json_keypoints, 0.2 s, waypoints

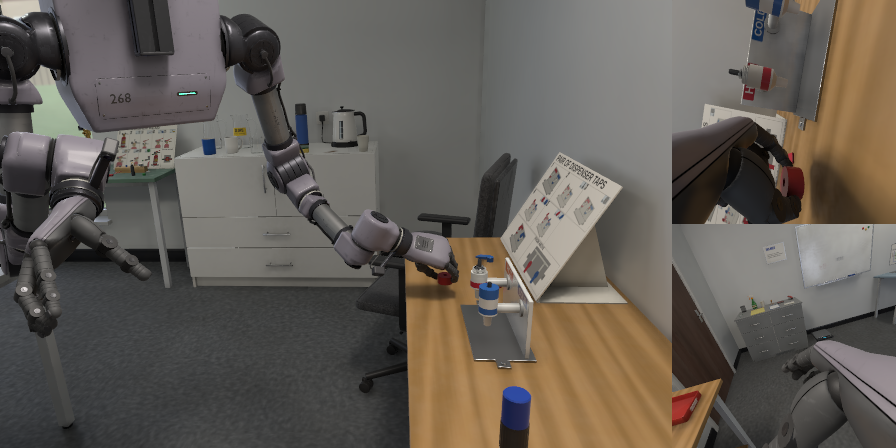R 455 -211 289, 68 29 -67, 38 -93 -2, 96, tips 15 -12 123, 26 105 124, 5 106 125, -16 106 122, -40 102 103. L 307 539 42, -16 66 -74, -90 -40 -17, 16, tips 14 -24 124, 22 -67 125, 5 -43 71, -11 -40 62, -27 -37 57. Base. Camera 1054 -288 525, -78 55 -30, 58 81 -5
{"right": {"points": [373.0, -246.4, 369.4, 433.3, -157.3, 290.7, 476.8, -264.8, 287.9], "thumb": [15.0, -12.0, 123.1], "index": [25.9, 105.4, 124.4], "middle": [5.0, 106.3, 125.3], "ring": [-16.1, 106.2, 121.7], "little": [-39.7, 102.0, 103.2]}, "left": {"points": [325.5, 460.6, 130.7, 290.7, 532.1, 39.1, 323.0, 546.6, 45.1], "thumb": [13.9, -24.1, 124.0], "index": [22.2, -66.6, 125.1], "middle": [5.0, -43.2, 70.7], "ring": [-11.4, -39.9, 62.2], "little": [-27.0, -37.4, 56.7]}, "base": [0.0, 0.0, 0.000]}

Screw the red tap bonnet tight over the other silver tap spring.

{"right": {"points": [373.4, -246.5, 369.6, 433.7, -157.5, 290.8, 477.2, -265.0, 288.1]}, "left": {"points": [358.3, 456.6, 175.6, 321.8, 527.2, 85.0, 339.9, 538.0, 88.6], "thumb": [16.8, -40.6, 120.2], "index": [21.3, -50.9, 120.2], "middle": [5.0, -43.2, 67.7], "ring": [-11.4, -40.0, 59.4], "little": [-27.0, -37.4, 55.3]}, "base": [0.0, -0.1, 0.000]}
